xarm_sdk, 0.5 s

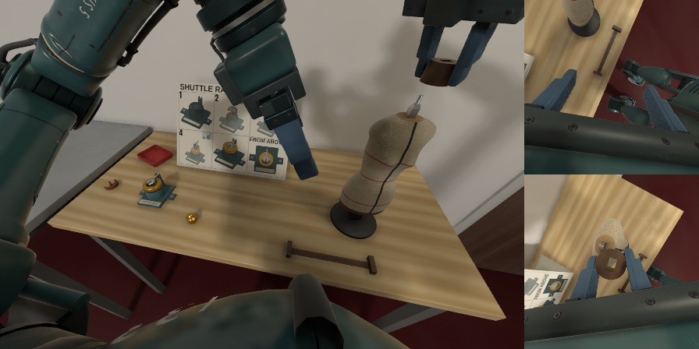R 453 -171 409, 27 -31 -91, -76 -65 0, 35. L 318 12 354, 9 -43 -90, -98 -20 0, 92. Base. Head 11 43. Camera 110 16 485, 72 14 -68, 20 -98 0
right.set_servo_cartesian([452.6, -171.4, 409.0, -179.7, -24.4, -49.3])
right.set_gripper_position(268)
left.set_servo_cartesian([318.0, 12.1, 354.0, 179.8, -26.3, -78.3])
left.set_gripper_position(708)
base.move(0.0, 0.0, 0.0)
head.move(11.4, 43.0)

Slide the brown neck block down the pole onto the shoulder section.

right.set_servo_cartesian([482.5, -181.0, 392.6, -180.0, -24.8, -48.7])
right.set_gripper_position(0)
left.set_servo_cartesian([318.2, 12.0, 353.9, 179.8, -26.3, -78.3])
base.move(-0.1, 0.0, 0.0)
